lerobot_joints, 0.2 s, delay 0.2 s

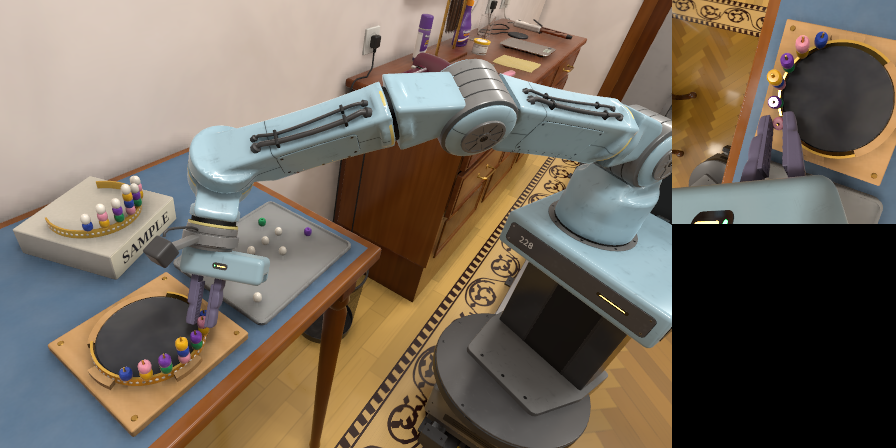R joints 10 72 -22 42 -96 -75 -69, 816 -119 842, 40 45 -80, 73 -68 -1, 12. Torso joints 477. Camera 905 257 1289, -49 -62 -61, -83 55 10
{"j1.pos": 9.8, "j2.pos": 71.9, "j3.pos": -22.2, "j4.pos": 42.4, "j5.pos": -96.3, "j6.pos": -74.6, "j7.pos": -68.7, "grip.pos": 17, "t1.pos": 476.8}

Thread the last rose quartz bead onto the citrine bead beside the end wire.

{"j1.pos": 9.6, "j2.pos": 71.8, "j3.pos": -22.4, "j4.pos": 42.7, "j5.pos": -96.4, "j6.pos": -74.2, "j7.pos": -69.1, "grip.pos": 38, "t1.pos": 476.8}
